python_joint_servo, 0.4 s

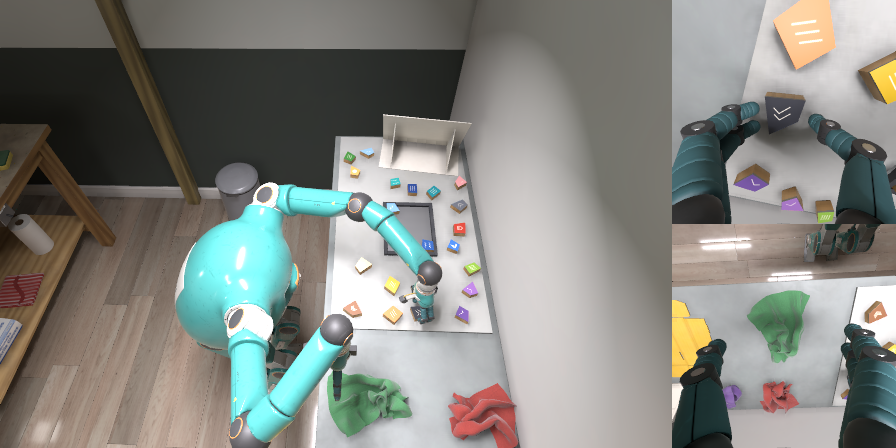R joints 155 106 -88 118 126 -115 -39, 333 -341 260, 0 0 -100, 0 100 0, 126, tips 0 -75 146, 12 74 147, -12 74 147. L joints 135 18 -108 48 -53 79 159, 590 -68 52, 0 0 -100, -31 95 0, 54, tips 0 36 145, 12 -35 146, -12 -35 146. Torso joints 390. Base. Camera 368 -735 1412, -4 60 -80, 100 4 -2
right.servo_j([2.711, 1.850, -1.540, 2.057, 2.205, -2.004, -0.686])
right.gripper.move(0.126)
right.move_thumb(0.000, -0.075, 0.146)
right.move_index(0.012, 0.074, 0.147)
right.move_middle(-0.012, 0.074, 0.147)
left.servo_j([2.360, 0.314, -1.885, 0.833, -0.932, 1.387, 2.770])
left.gripper.move(0.054)
left.move_thumb(0.000, 0.036, 0.145)
left.move_index(0.012, -0.035, 0.146)
left.move_middle(-0.012, -0.035, 0.146)
torso.move(0.390)
base.move(0.000, 0.000, 0.000)

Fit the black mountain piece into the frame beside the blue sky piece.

left.servo_j([2.339, 0.311, -1.893, 0.847, -0.942, 1.358, 2.777])
left.gripper.move(0.024)
left.move_thumb(0.000, 0.027, 0.145)
left.move_index(0.012, -0.026, 0.146)
left.move_middle(-0.012, -0.026, 0.146)
